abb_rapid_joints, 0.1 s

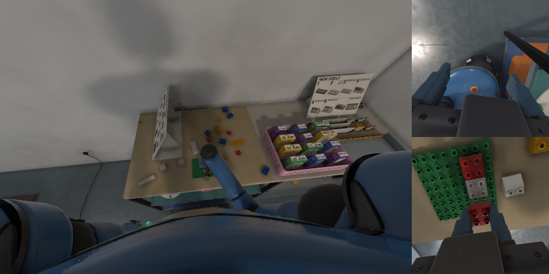R joints -29 -2 110 0 -107 29, 375 -52 905, 0 0 -100, -1 -100 0, 30. L joints 80 0 47 0 -47 0, 121 452 601, 0 0 -100, 98 -18 0, 94. Torso joints 768. Base. Camera 100 -8 1681, 54 -6 -84, -11 -99 0
T_ROB_R: MoveAbsJ [-29.0,-2.2,109.6,0.1,-107.3,29.3], vmax, fine, tool0;
T_ROB_R: g_MoveTo 30.5;
T_ROB_L: MoveAbsJ [80.2,-0.3,46.8,0.0,-46.5,-0.4], vmax, fine, tool0;
T_ROB_L: g_MoveTo 94.0;
Set_torso [768.4];
Set_base [0.0,0.0,0.0];

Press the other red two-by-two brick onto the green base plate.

T_ROB_R: MoveAbsJ [-28.9,-2.3,109.4,0.2,-107.0,29.3], vmax, fine, tool0;
T_ROB_R: g_MoveTo 19.5;
T_ROB_L: MoveAbsJ [80.2,-0.2,46.6,0.0,-46.5,-0.4], vmax, fine, tool0;
Set_base [0.1,-0.2,0.0];
